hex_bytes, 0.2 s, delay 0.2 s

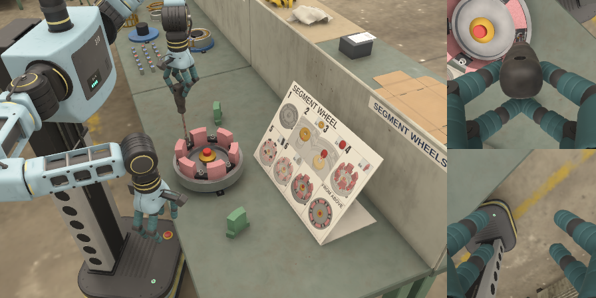R -201 715 570, 1 100 0, -39 0 -92, 58, tips 19 -37 131, 19 37 131, -19 36 131, -19 -36 131. L -171 629 1025, -4 100 -5, -84 -1 55, 25, tips 19 20 131, 19 -21 131, -19 -5 126, -19 5 126. Base. Camera 919, -5 65 76, 100 7 0

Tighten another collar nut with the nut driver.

8008008008008008007C28008008008008008008008008008008008008087C48027DD7F6B36E7B800800800800800800800800800800800800800800800
